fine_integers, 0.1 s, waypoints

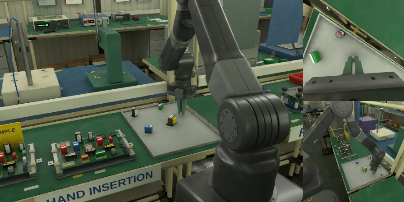R 581 -218 27, 0 0 -100, -88 -48 0, 7. Camera -296 487 588, 77 -48 -42, -53 -85 -1
58114,-21762,2746,26990,-16017,-48,667

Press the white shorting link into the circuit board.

57582,-20279,4672,27031,-15947,-23,0
